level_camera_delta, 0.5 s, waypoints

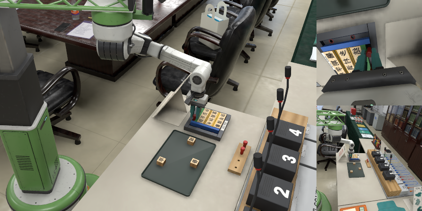R 208 991 1231, 0 100 0, -91 0 42, 18. Base. Camera 1042, 2 61 80, 100 -3 0

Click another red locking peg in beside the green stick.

R499500500500500500482 B500500500
